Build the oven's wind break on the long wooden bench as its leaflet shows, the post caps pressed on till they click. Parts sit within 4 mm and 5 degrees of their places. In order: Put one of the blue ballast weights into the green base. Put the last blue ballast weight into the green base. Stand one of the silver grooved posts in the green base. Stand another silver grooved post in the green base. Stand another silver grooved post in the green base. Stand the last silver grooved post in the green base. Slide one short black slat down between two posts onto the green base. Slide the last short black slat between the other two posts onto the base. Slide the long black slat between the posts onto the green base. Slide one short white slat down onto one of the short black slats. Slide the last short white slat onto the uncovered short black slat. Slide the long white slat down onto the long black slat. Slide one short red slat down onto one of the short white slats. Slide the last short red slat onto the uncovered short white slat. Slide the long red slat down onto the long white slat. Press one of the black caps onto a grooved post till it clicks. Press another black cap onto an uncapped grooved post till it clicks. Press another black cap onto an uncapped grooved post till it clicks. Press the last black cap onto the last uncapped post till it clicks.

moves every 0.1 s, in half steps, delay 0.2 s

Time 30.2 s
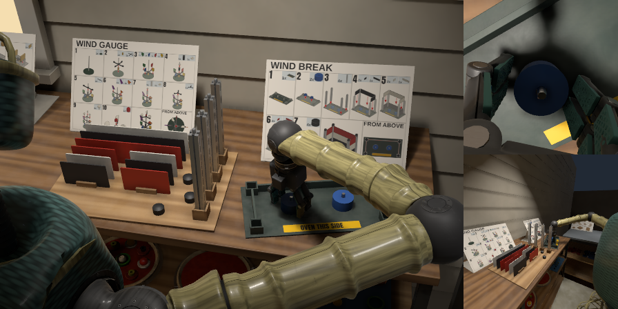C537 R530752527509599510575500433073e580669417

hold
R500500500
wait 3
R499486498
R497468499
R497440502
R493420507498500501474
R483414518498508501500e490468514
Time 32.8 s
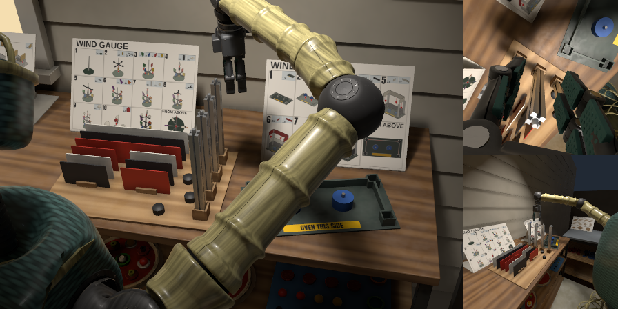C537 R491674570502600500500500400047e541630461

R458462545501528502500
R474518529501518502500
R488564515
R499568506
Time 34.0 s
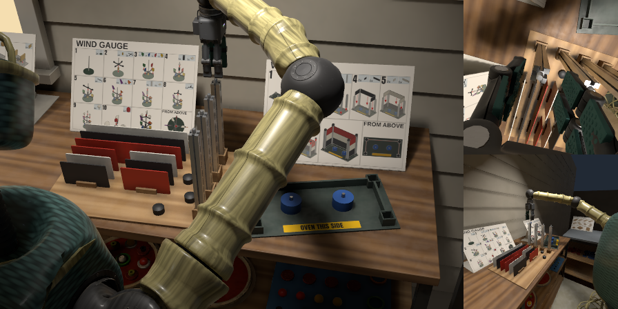C537 R482677580500600500481500402047e531631471

R500548500
R500550500
R500548500
R500542500
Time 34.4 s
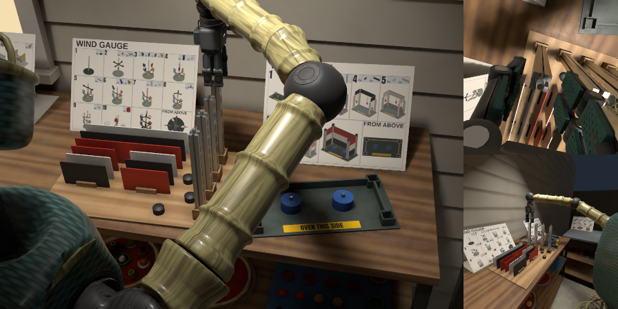C537 R482688580501600500481500402047e533635471

R497530499
R497516499
hold
hold
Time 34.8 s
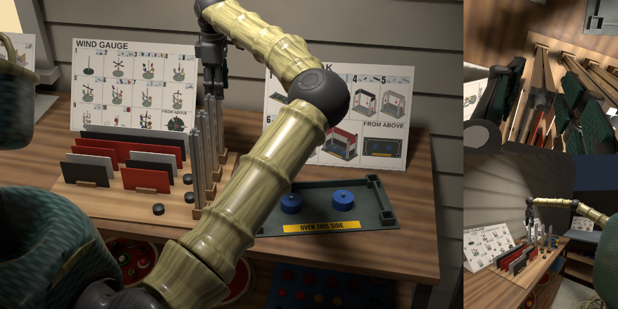C537 R482695580500600500481500402047e535638472

R500498500500500500460
R500498500500500500460
R500500500500500500460
R500500500500500500464
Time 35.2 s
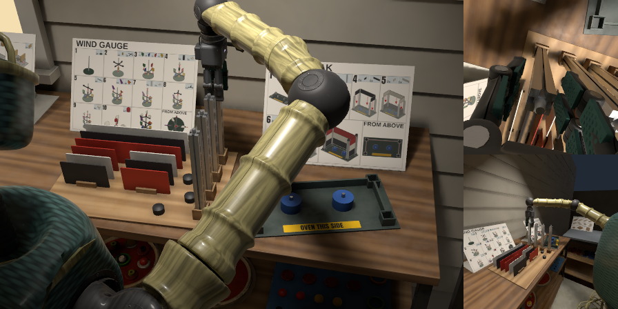C537 R482695580500600500481500402025e535638472

hold
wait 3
R500488500
R500472500
R499444498
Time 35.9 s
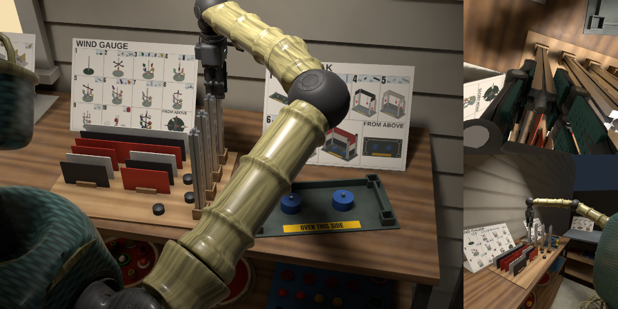C537 R482695580500600499481500402023e535638472

R505422497
R529420490500498500500
R560436482500496500500
R587468476500494500500
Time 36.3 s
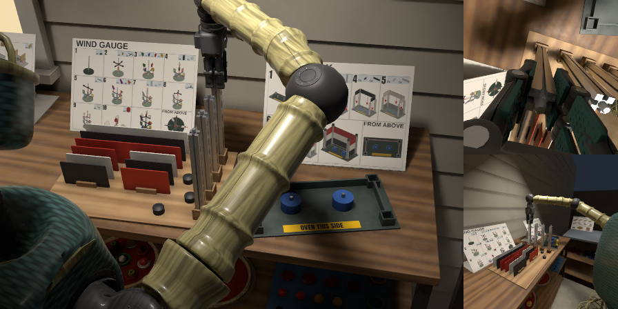C537 R485680580500600499481499402023e533632470

R601492471500494500500
R603506470500492500500
R603508470500492500500
R603508470500494500500
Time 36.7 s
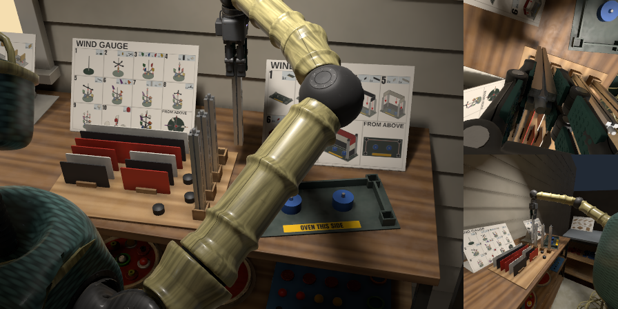C537 R505677574500600500486500401023e543633460

R605506471500494500500
R603506470499492498500
R601506471499492498500
R601506471500494500500
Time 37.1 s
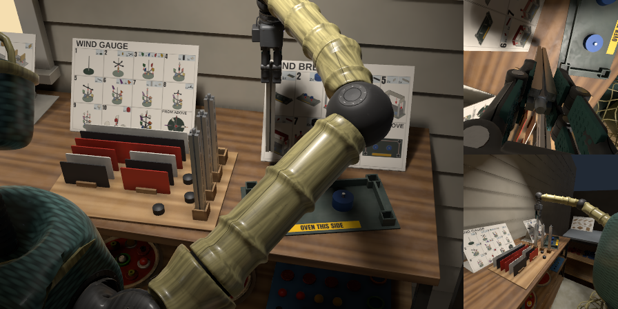C537 R525678568500600500491500400023e553636450

R603506470500494500500
R604506469500494500500e533522466
R603504470499494498500
R601506471499494498500
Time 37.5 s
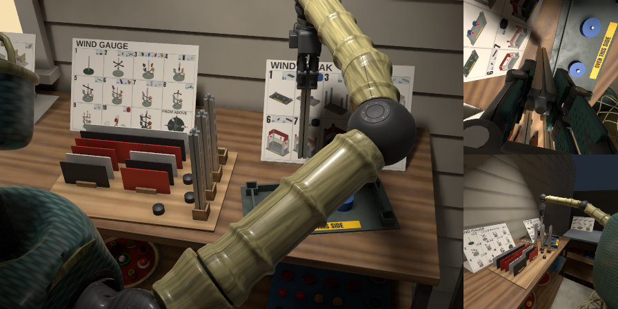C537 R547680562500600500496500400023e561640442

R601506471500492500500
R603506470502492499500
R601506471502494499500
R592508472499494498500
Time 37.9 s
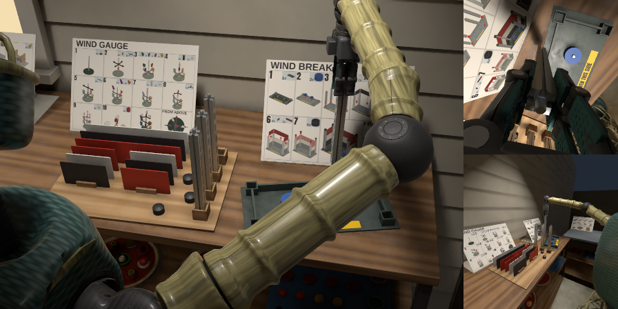C537 R572682554500600500502500400023e566644436

R578512477499494498500
R549518487
R520520494
R502512499
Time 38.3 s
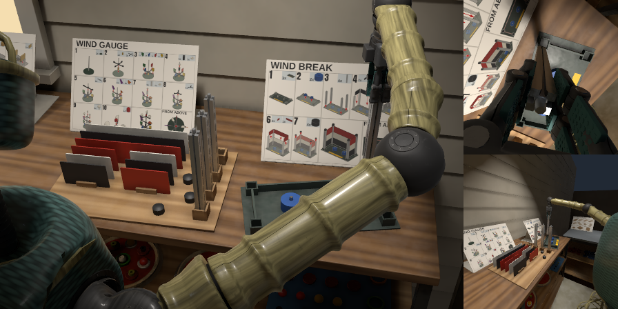C537 R588684550500600499505499400023e568647432

hold
hold
hold
hold
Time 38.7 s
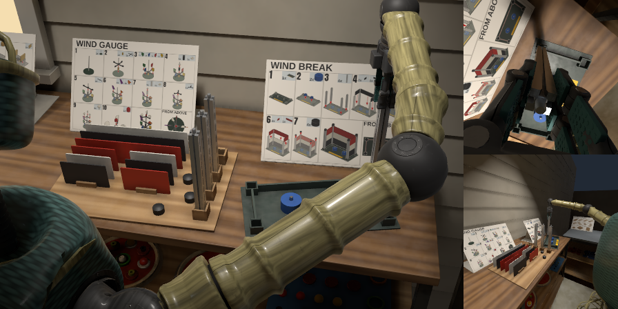C537 R589687549500600499505499400023e569647432

R497502499
R496506501
R498508501
R498508501
R497508499
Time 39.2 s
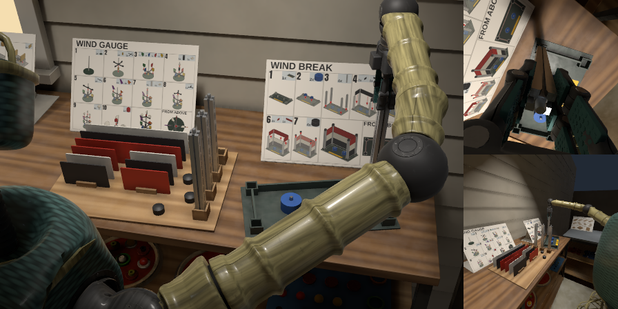C537 R589688550500600500505499400023e569648432

R497508499
R499508498
R500508500
R500508500
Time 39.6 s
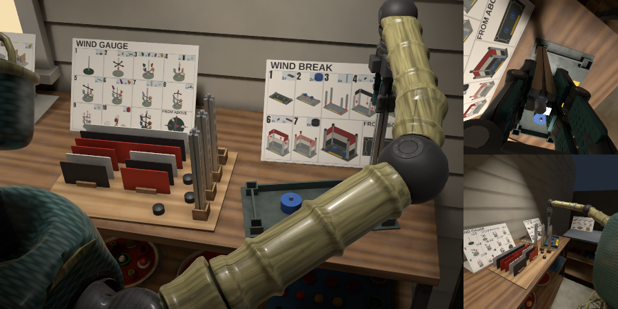C537 R589690550500600499506499400023e569649432

R497508499
R497508499
R497506499
R498506501
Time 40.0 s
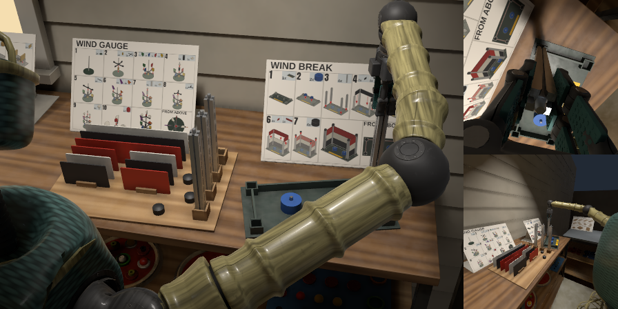C537 R589693549500600499506499400023e570650431

R498508501
R497508499
R499506498
hold
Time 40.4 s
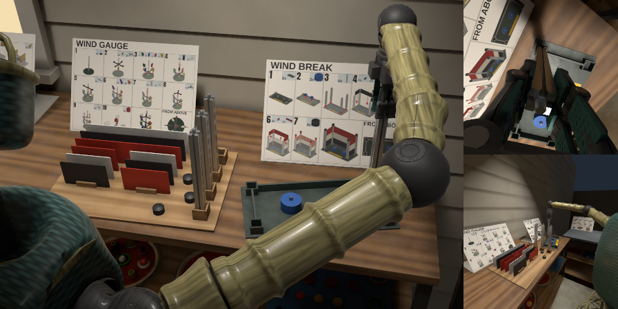C537 R589695549500600499506499400023e570650431

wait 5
R496496501
hold
R497498499
hold
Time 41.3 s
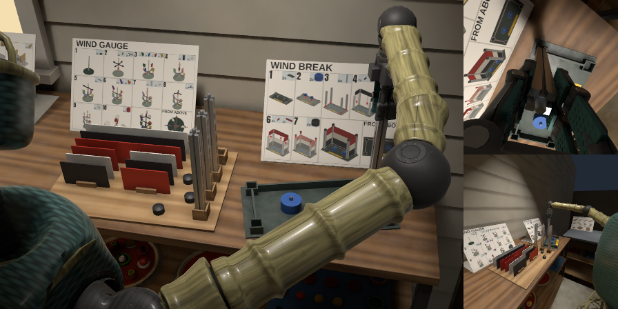C537 R589695549500600499506499400023e570651431

R500498500500500500520
hold
R497498499
hold
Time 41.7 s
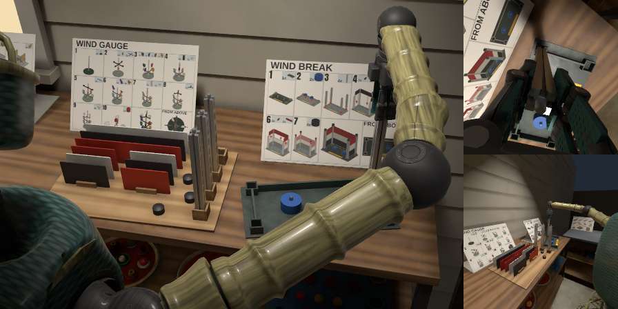C537 R589695549500600499506499400023e570651431

hold
hold
hold
hold
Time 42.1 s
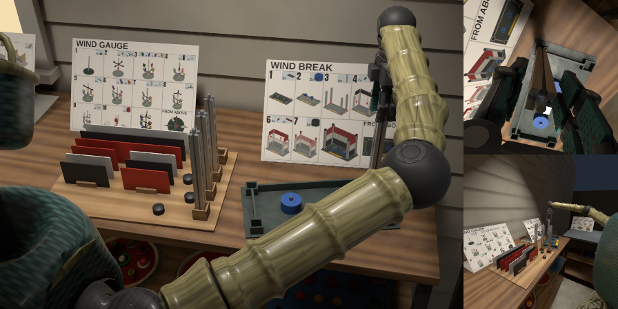C537 R589695549500600500506499400044e570651431

R498486501
R498470501
R497444499
R493422497
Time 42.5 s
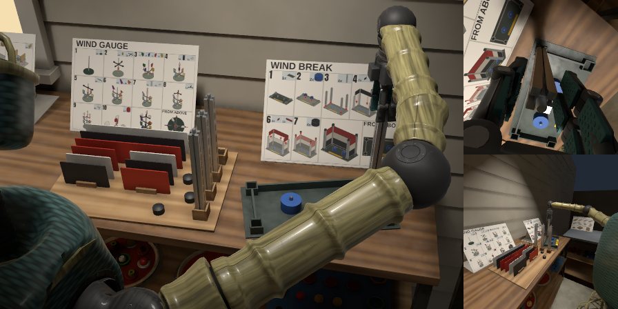C537 R589693549500600499506499400044e570649431

R474414493
R447422489500502500503
R418450482500504500500
R401478477500506500500e507488471
